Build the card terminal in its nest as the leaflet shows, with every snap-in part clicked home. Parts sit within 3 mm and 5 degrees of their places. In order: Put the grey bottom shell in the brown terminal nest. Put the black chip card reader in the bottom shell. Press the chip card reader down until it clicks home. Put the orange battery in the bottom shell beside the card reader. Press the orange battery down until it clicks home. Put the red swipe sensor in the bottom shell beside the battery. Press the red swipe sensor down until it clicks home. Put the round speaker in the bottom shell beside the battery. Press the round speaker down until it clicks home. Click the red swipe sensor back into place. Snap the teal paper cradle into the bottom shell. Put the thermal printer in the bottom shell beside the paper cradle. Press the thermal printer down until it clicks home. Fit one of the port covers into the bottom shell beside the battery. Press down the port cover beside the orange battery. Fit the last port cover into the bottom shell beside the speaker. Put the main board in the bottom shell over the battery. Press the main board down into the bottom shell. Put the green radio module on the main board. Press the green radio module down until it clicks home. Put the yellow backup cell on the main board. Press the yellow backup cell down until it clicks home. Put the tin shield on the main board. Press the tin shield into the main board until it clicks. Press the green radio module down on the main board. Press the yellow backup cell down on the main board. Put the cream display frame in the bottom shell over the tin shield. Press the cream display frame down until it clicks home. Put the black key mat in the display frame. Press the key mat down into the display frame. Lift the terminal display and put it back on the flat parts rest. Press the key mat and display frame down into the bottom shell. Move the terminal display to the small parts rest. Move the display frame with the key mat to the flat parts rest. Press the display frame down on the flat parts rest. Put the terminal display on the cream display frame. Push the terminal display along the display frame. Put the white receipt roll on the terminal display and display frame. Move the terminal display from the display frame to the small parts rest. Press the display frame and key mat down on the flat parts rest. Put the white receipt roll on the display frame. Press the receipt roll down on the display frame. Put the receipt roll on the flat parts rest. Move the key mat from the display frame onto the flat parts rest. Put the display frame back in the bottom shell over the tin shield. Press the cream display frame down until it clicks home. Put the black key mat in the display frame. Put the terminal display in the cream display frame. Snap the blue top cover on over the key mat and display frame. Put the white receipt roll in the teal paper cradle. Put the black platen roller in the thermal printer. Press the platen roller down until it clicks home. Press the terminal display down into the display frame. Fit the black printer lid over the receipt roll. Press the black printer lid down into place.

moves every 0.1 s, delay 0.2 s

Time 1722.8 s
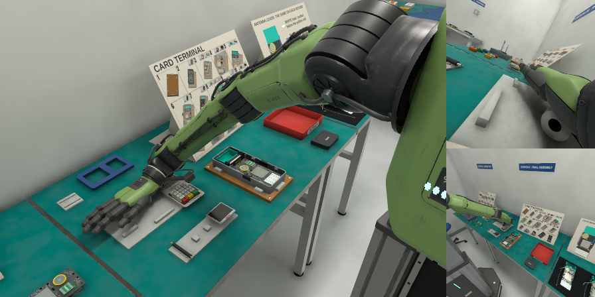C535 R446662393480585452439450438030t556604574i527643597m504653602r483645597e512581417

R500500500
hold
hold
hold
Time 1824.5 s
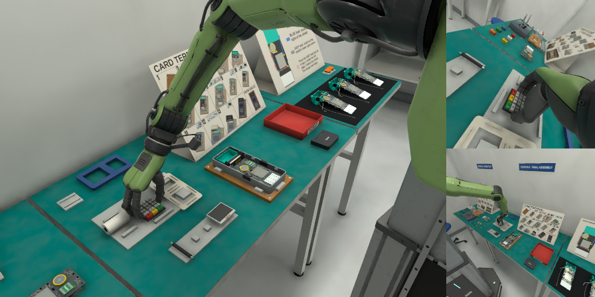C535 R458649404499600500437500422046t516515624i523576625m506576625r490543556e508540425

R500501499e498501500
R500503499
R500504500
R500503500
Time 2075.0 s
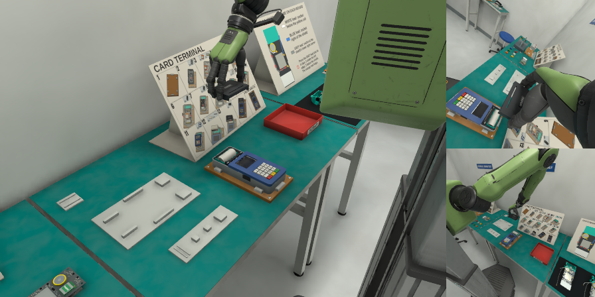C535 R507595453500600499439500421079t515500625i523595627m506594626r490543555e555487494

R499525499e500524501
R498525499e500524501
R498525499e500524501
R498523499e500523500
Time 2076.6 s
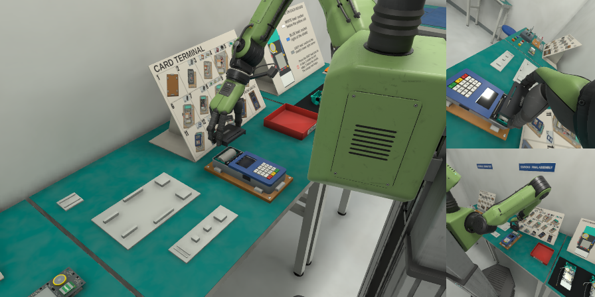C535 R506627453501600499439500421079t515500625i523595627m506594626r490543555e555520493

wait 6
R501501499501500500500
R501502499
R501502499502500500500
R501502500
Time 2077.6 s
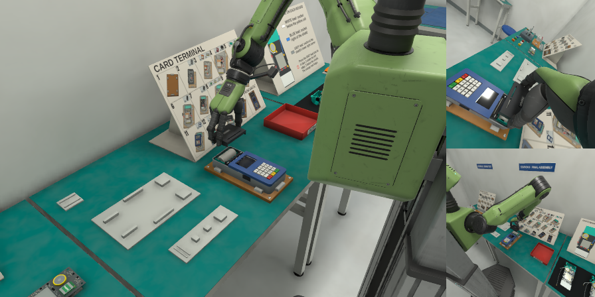C535 R506627453501600499439500421079t515500625i523595627m506594626r490543555e555520493

hold
hold
hold
R500500499
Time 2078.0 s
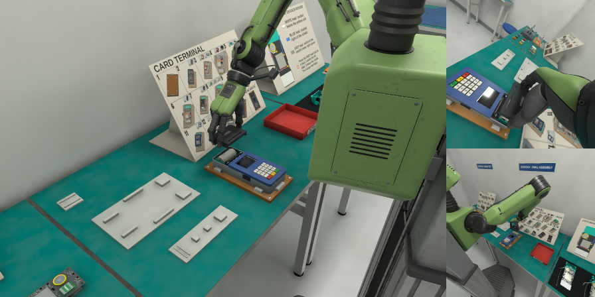C535 R507628452501600501439501421079t515500625i523595627m506594626r490543555e554520493

R500505499e500505499
R500513499e500513499
R499522500e500521500
R499525500e500524500
R499523500e500523500
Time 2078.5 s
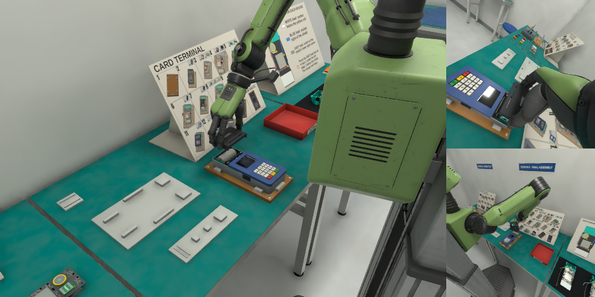C535 R507630452501600501439501421079t515500625i523595627m506594626r490543555e554523493

R499517499e500517499
R499508499t499513500i500495500
hold
hold
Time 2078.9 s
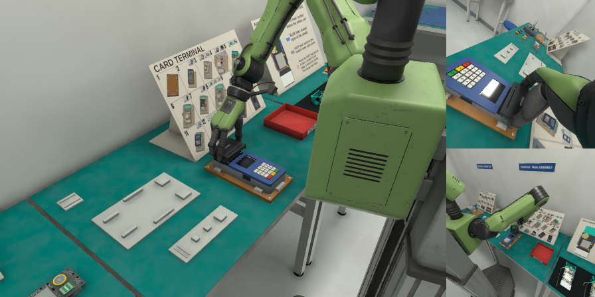C535 R506640452501600501439501421079t515500625i523595627m506594626r490543555e554532492

R501501500t500515501i500495501m500489500
hold
hold
hold
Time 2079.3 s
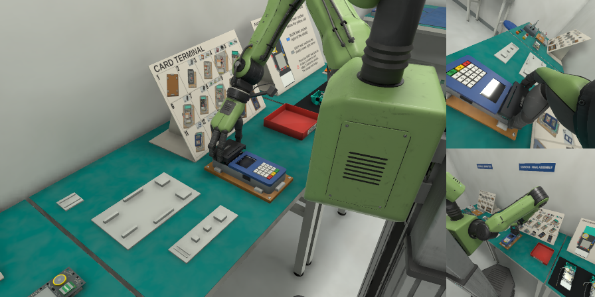C535 R507640452501600501439501421079t515500625i523594626m506594626r490543555e554532492

R500500500
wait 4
R500501500
R500503500
R500504500
R500504500e500504499
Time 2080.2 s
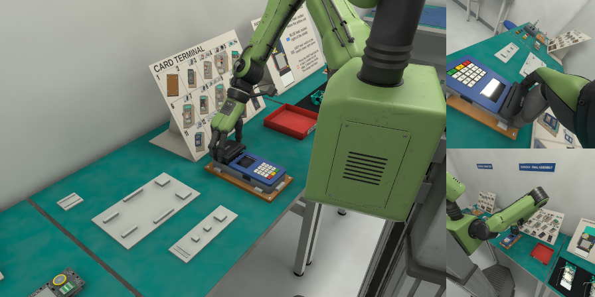C535 R507640452501600501439501421079t515500625i523594627m506594626r490543555e554533493

R500503499
R500503499
hold
R500501500
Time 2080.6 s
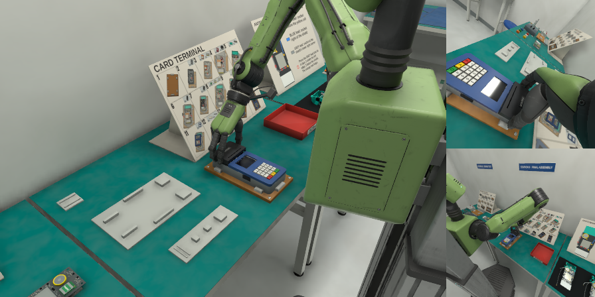C535 R507642452501600501439501421079t515500625i523594627m506594626r490543555e554534493

hold
hold
hold
Rt501516500i500494500
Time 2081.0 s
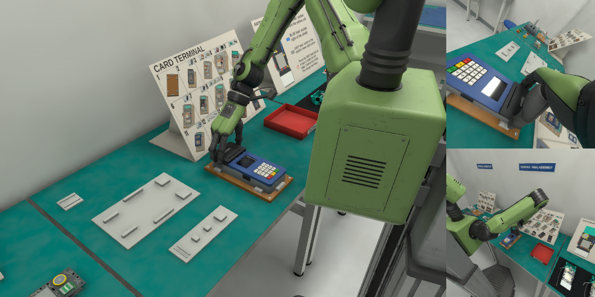C535 R507642452501600501439501421079t515500625i523594627m506594626r490543555e554535493

hold
hold
hold
hold
R499500499501500501500
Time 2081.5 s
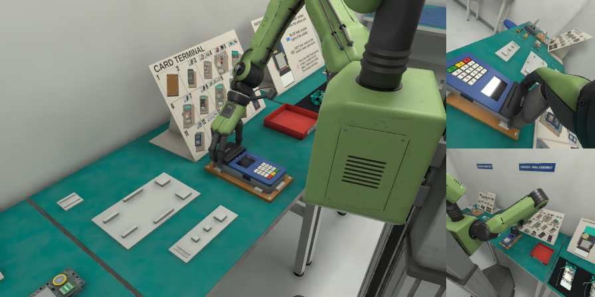C535 R507643452501600501439501421078t515500625i523594626m506594626r490543555e554535493

hold
R500500499
hold
hold
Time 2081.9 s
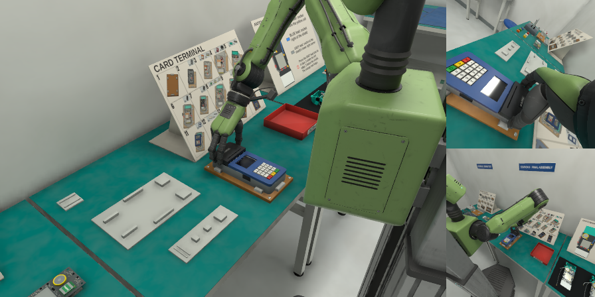C535 R506643452500600502439502421078t515500625i523594626m506594626r490543555e554535493

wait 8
R500501499
hold
hold
hold
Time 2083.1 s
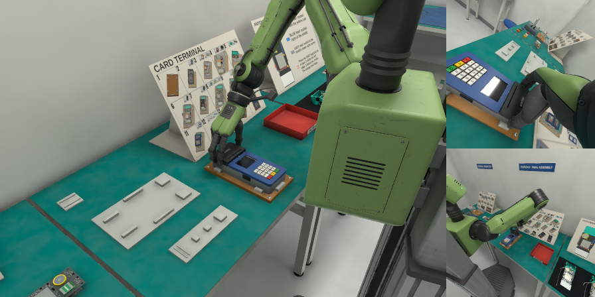C535 R506643452500600502439501421078t515500625i523594626m506594626r490543555e554535493

R500500500
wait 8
R500501500
R500502500
R500503500
hold
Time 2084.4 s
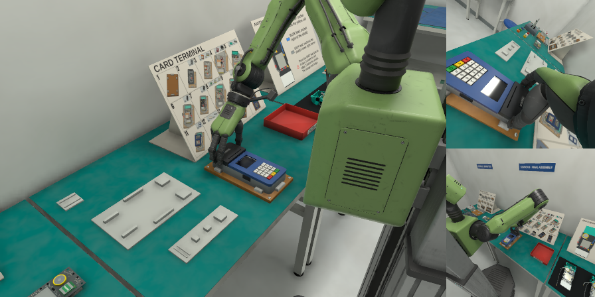C535 R506643452500600502439501421078t515500625i523594626m506594626r490543555e555535493

R500502500
hold
hold
hold
hold
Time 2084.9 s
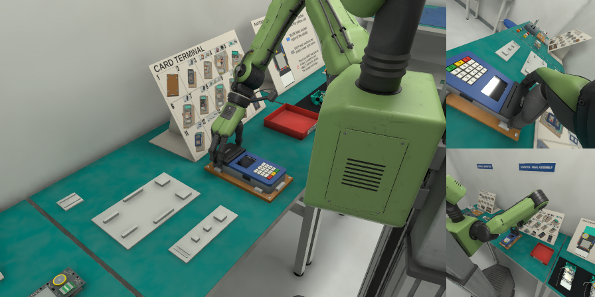C535 R506643452499600502439501421078t515500624i523593626m506593626r490543555e555536493

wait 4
R500503500
R500504500
R500504500
hold
hold
hold
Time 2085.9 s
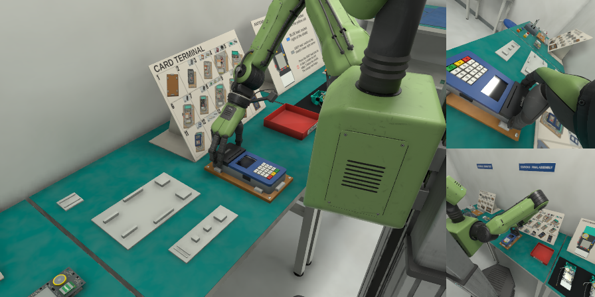C535 R506644452499600502439501421078t515500624i523593626m506593626r490543555e555536492

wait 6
R500501501
R500500501
hold
hold
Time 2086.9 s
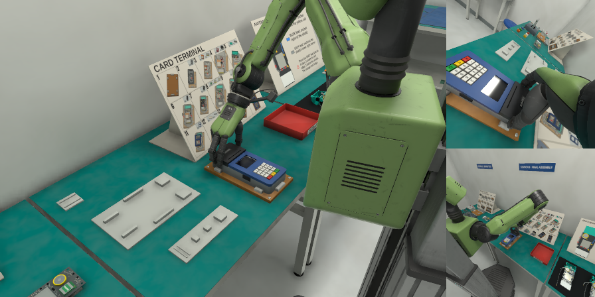C535 R506644452499600502439501421078t515500624i523593626m506593626r490543555e555536492

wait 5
Rt501513501i500496501m500492500
Rt500505500i500499500m500497500
Rt500499500i500501500m500501500
Rt500498500i500502500m500502500
Rt500497500i500503500m500503500
Rt500496500i500504500m500504500
Rt500492499i500507499m500508500r500498504
Rm500507500r500497506
Ri500503499r500497507
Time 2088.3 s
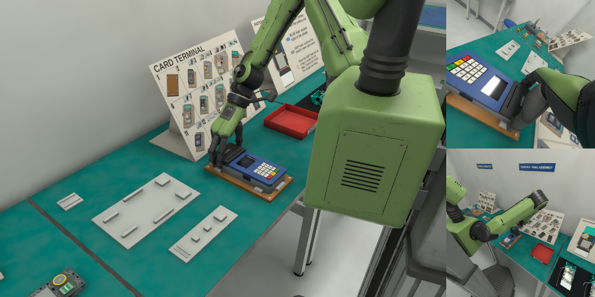C535 R506644452500600502439501421089t516495624i524599626m506598626r490543555e555536492

Rr500499506
Ri500501500
Ri500501500r500501503
hold
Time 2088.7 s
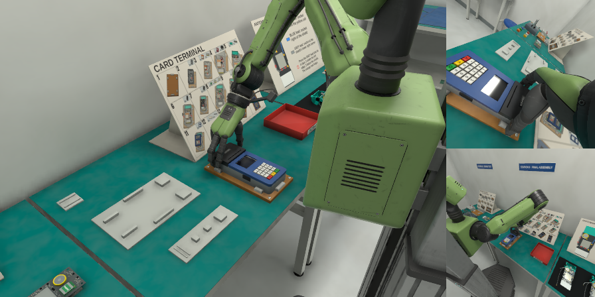C535 R506644452500600502439501421096t516489623i524603625m507604626r490539564e554536492

hold
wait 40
R501498500e500498501
R501492500e500492501
R500486499e500486500
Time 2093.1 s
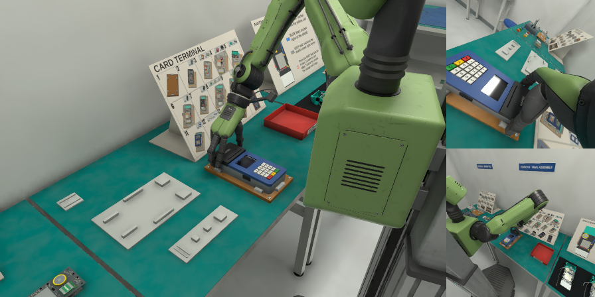C535 R506644452500600502439501421096t516489623i524604625m507604626r490540566e554536492

R500485499e500485500
R500489500
hold
hold
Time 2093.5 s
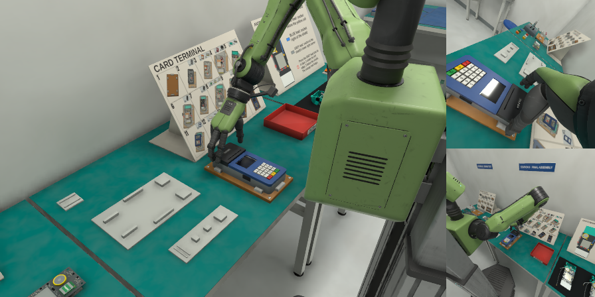C535 R506639452500600502439501421096t516489623i524604625m507604626r490540566e554531492

hold
hold
hold
hold
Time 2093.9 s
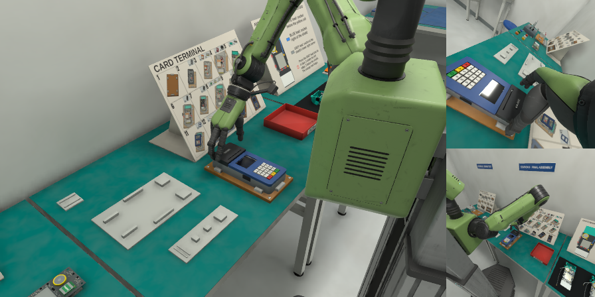C535 R506638452500600502439501421096t516489623i524604625m507604626r490540566e554530493

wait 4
Rt499512501i500493500m500493499
Rt499516501i500488500m500489499
Rt500514501i500489500m500488500
Rt500512500i500489500m500487500
Rt500507500i500488500m500488500
Rt500506500i500496500m500495500
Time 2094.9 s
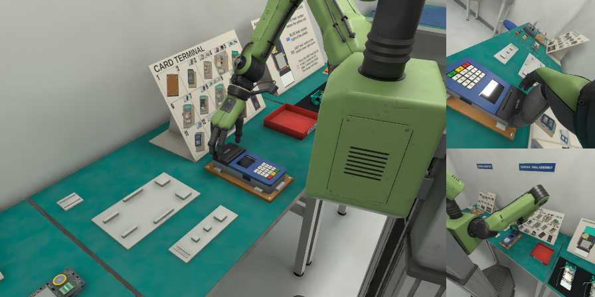C535 R506638452500600502439501421074t515504624i524592625m506593625r490540566e554530493

Ri500496500m500495500
Rt500503500i500499500m500499500
Rt500501500i500498500m500498500
Rt500504500i500498500m500497500
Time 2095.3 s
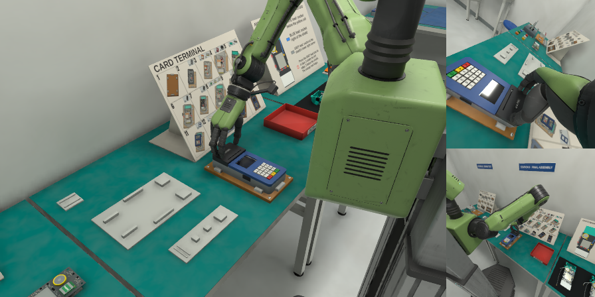C535 R506638452500600502439501421054t515512625i524582626m506582625r490540566e554530493

Rt500500499m500499500
Rt500499500i500499500
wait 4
R500501499
R500503499
R500504500
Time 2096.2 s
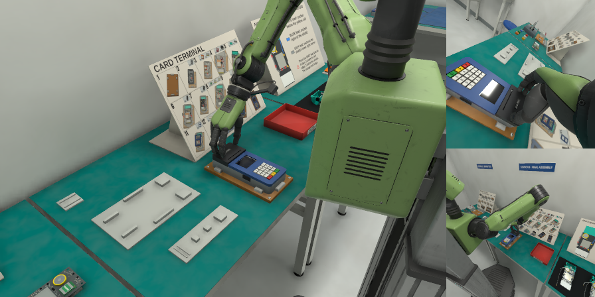C535 R506638452500600502439501421052t515513625i524580626m506580625r490540566e554530493

R500504500
R500504500
R500506500e499505500
R500500501e499499500
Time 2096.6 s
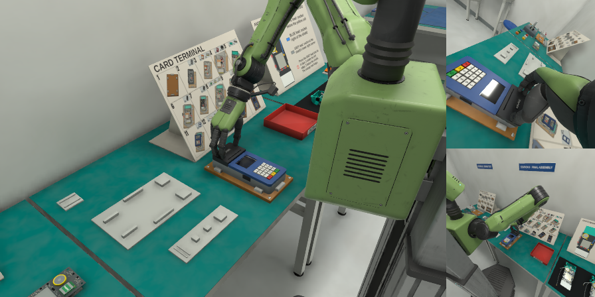C535 R506639452500600502439501421052t515513625i524580625m506580625r490540566e555531493

hold
Rt500501500i500501500
hold
hold
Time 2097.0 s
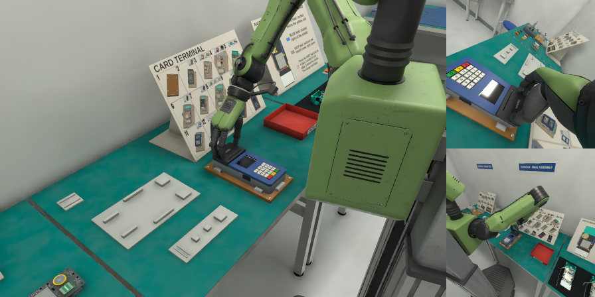C535 R506639452499600502439501421052t515513625i524580625m506580625r490540566e555531493

R500498499
R500493499e500493499
R500485500e500485500
R500477500e500478500
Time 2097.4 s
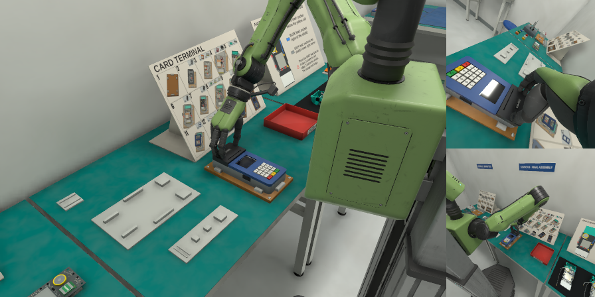C535 R506639452500600502439501421052t515513625i523580625m506580625r490540566e555531493

R500472500e500474498
R500471500e501473498
R501474500e501475499
R501475501e501477500
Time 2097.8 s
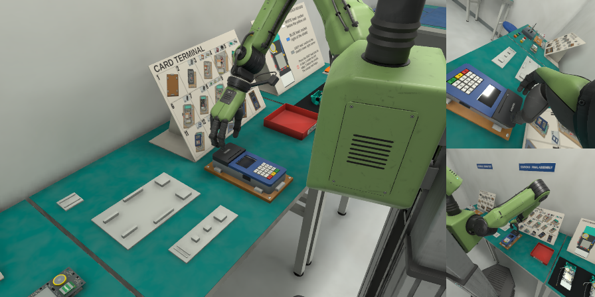C535 R506630452500600502439501421052t515513625i524580625m506580625r490540566e555523492

R502475501e501477500
R501476501e501477500
R502480500e500480502
R502488500e500488503
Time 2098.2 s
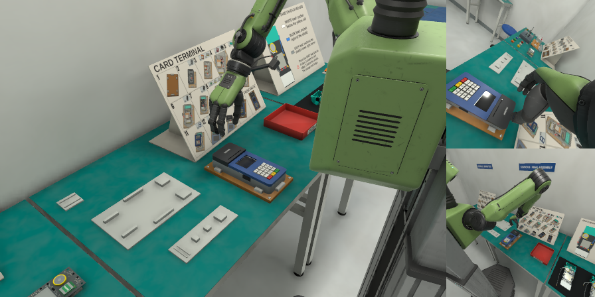C535 R506620452500600502439501421052t515513625i524580625m506580625r490540566e555512492

hold
hold
hold
R499499500
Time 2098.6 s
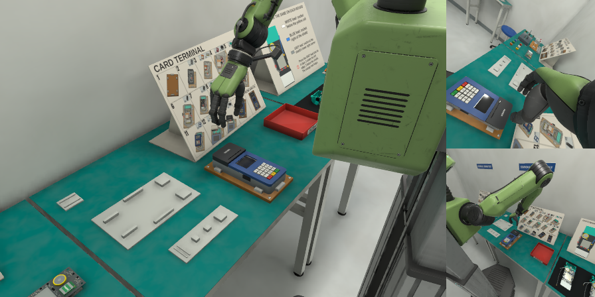C535 R507614452500600502439501421052t515513625i524580625m506580625r490540566e555506493

hold
Rt500492500i500508500m500508500
Rt500484500i500516500m500516500
Rt500479499i500520500m500521500
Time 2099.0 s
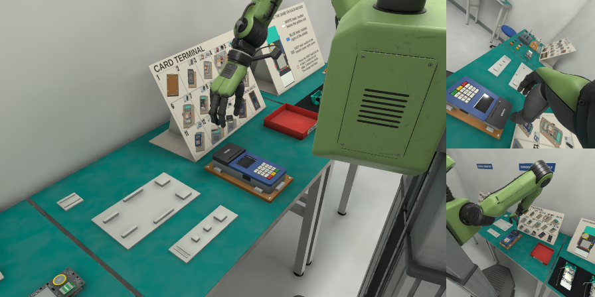C535 R506614452500600502439501421052t515513625i524580625m506580625r490540566e554506492

hold
Ri500506499
hold
hold
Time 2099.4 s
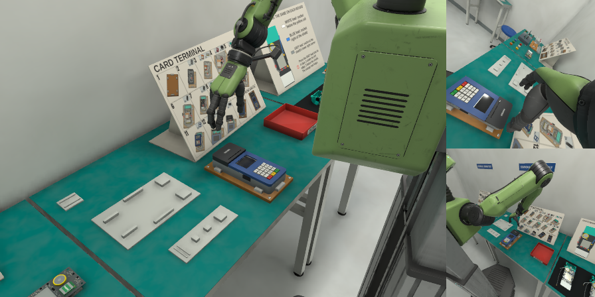C535 R506614452500600502439501421094t515493624i524602625m506602625r490540566e554506492

hold
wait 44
R500498500
R500493500e501493500
R500484500e501485500
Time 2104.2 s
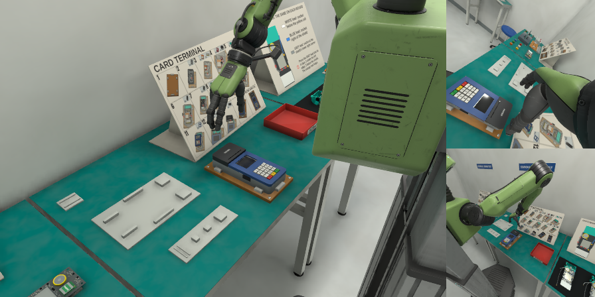C535 R506614452500600502439501421096t515491624i524603625m506603625r490540566e554506492

R500477500e501478500
R500472499e501474499
R501470499e500473498
R501473500e500475499
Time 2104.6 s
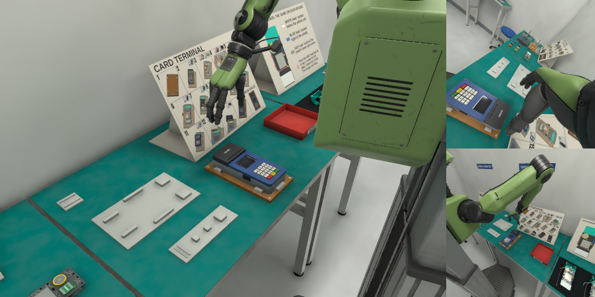C535 R506608452500600502439501421096t515491624i524603625m506603625r490540566e555500492

R501476501e500477500
R501481501e501481503
R501488501e501488503
R501496500
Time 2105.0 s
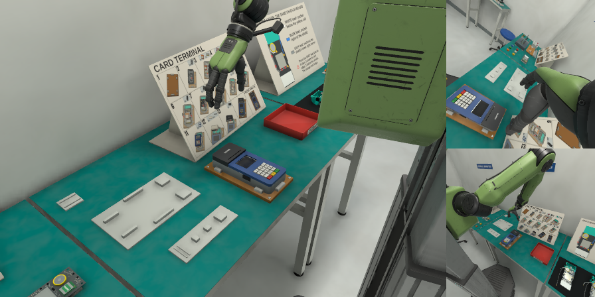C535 R506597452500600502439501421096t515491624i524603625m506603625r490540566e555489492

hold
hold
hold
hold
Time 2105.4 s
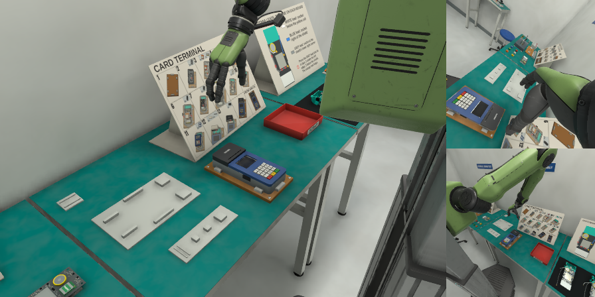C535 R507594452500600502439501421096t515491624i524603625m506603625r490540566e555486492

hold
hold
hold
hold
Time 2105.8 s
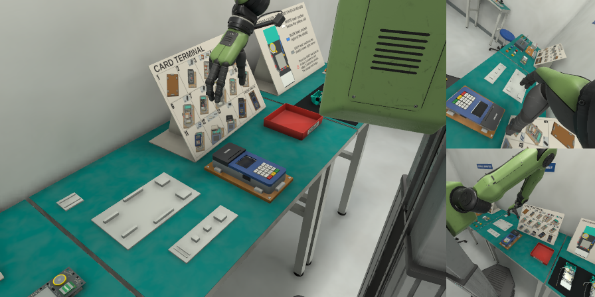C535 R506594452500600502439501421096t515491624i524603625m506603625r490540566e554486492

hold
hold
hold
hold
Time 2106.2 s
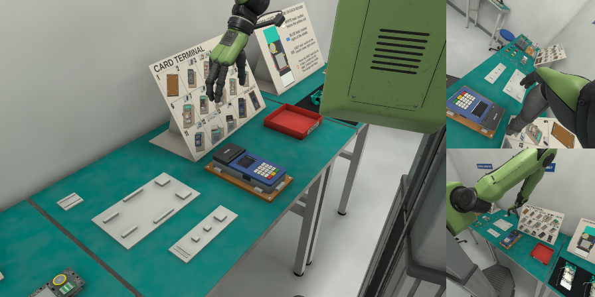C535 R506594452500600502439501421096t515491624i524603625m506603625r490540566e554486492

done
